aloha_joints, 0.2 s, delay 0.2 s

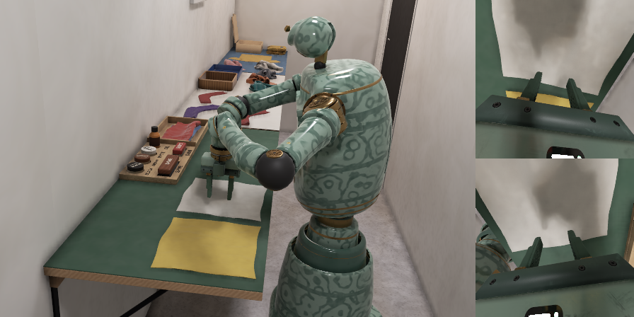R joints 82 -8 -78 95 119 -133 59, 379 112 55, 0 1 -100, 100 -4 0, 51. L joints 76 69 -68 135 118 -115 8, 386 279 54, 1 0 -100, -100 5 -1, 49. Torso joints 224. Base. Camera 229 1556 674, 8 -93 -36, -99 -11 6
[1.322, 1.208, -1.185, 2.349, 2.061, -1.999, 0.147, 0.45, 1.431, -0.135, -1.364, 1.657, 2.069, -2.320, 1.027, 0.46, 0.224, 0.000, 0.000, 0.000]

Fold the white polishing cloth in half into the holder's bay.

[1.300, 1.206, -1.187, 2.343, 2.030, -1.982, 0.133, 0.45, 1.411, -0.135, -1.366, 1.650, 2.043, -2.315, 1.013, 0.46, 0.224, 0.000, 0.000, 0.000]
